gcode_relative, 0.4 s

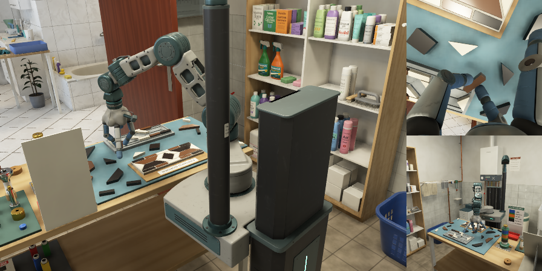R 592 77 921, 9 -6 -99, 53 85 0, 12, tips 0 -16 158, 120 0 142, 0 15 158, -117 0 144. Base. Camera -563 653 1510, 68 -60 -42, -67 -74 -3

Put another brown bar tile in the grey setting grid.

G91 G1 X21.5 Y-39.7 Z1.1 A0.5 B0.7 C-33.3 S0.0
